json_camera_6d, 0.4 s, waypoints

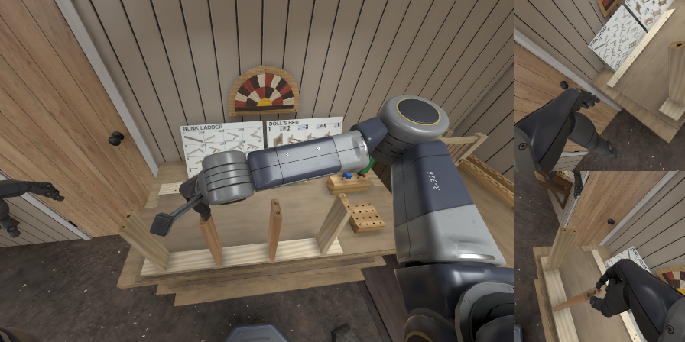R -140 103 466, -2 69 73, -73 -51 46, 8, tips 15 30 124, 16 63 125, 7 43 74, -10 40 66, -21 39 59. L -573 111 486, 0 71 71, -23 69 -69, 94, tips 15 8 124, 21 -102 126, 4 -101 125, -12 -102 121, -28 -100 105. Base. Head -4 45. Camera 1591, 0 -71 -71
{"right": {"position": [-0.140, 0.103, 0.466], "rotation": [-0.687, 0.517, -0.511, -0.727, -0.511, 0.460], "gripper": 0.008, "thumb": [0.015, 0.030, 0.124], "index": [0.016, 0.063, 0.125], "middle": [0.007, 0.043, 0.074], "ring": [-0.010, 0.040, 0.066], "little": [-0.021, 0.039, 0.059]}, "left": {"position": [-0.573, 0.111, 0.486], "rotation": [0.972, 0.167, -0.163, -0.233, 0.687, -0.688], "gripper": 0.094, "thumb": [0.015, 0.008, 0.124], "index": [0.021, -0.102, 0.126], "middle": [0.004, -0.101, 0.125], "ring": [-0.012, -0.102, 0.121], "little": [-0.028, -0.100, 0.105]}, "base": [0.000, 0.000, 0.000], "head": [-0.070, 0.784]}

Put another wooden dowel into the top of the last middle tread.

{"right": {"position": [-0.147, 0.093, 0.468], "rotation": [-0.687, 0.515, -0.513, -0.727, -0.489, 0.482], "gripper": 0.008, "thumb": [0.015, 0.030, 0.124], "index": [0.015, 0.064, 0.125], "middle": [0.006, 0.043, 0.074], "ring": [-0.010, 0.040, 0.066], "little": [-0.021, 0.040, 0.059]}, "left": {"position": [-0.572, 0.111, 0.486], "rotation": [0.973, 0.163, -0.166, -0.232, 0.690, -0.686], "gripper": 0.094, "thumb": [0.015, 0.008, 0.124], "index": [0.021, -0.102, 0.126], "middle": [0.004, -0.101, 0.125], "ring": [-0.012, -0.102, 0.121], "little": [-0.028, -0.101, 0.105]}, "base": [0.000, 0.001, 0.000], "head": [-0.069, 0.790]}
